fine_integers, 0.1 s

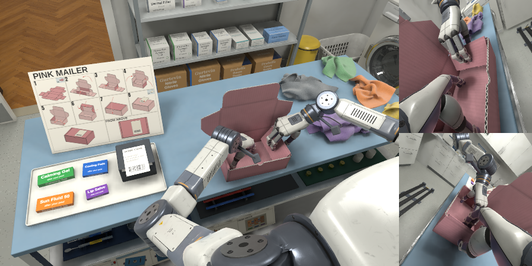R 522 -177 51, 5 20 -98, 9 98 20, 29, tips 15 29 124, 24 72 125, 6 73 125, -10 43 60, -22 39 57. L 535 -40 15, 3 -2 -100, -50 86 -3, 96, tips 15 11 122, 24 -106 124, 6 -108 125, -10 -40 66, -21 -39 59. Base. Camera -1 325 833, 64 -23 -74, -33 -94 1
52160,-17673,5111,1428,30833,3111,2869,1525,2863,12359,2372,7186,12530,628,7278,12465,-992,4282,6032,-2160,3944,5691,53528,-4011,1492,-8125,30122,-376,9600,1452,1143,12191,2376,-10639,12369,584,-10832,12535,-1028,-4000,6638,-2148,-3876,5936,0,0,0

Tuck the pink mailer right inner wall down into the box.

52751,-17869,4709,1461,30894,3264,2516,1518,3019,12309,2356,6740,12468,625,7037,12413,-968,4100,6270,-2134,3947,5701,54054,-4138,1084,-8160,30222,-287,9328,1739,847,12289,2382,-10645,12366,591,-9288,12804,-1038,-4008,6635,-2114,-3865,5929,-2,-9,0
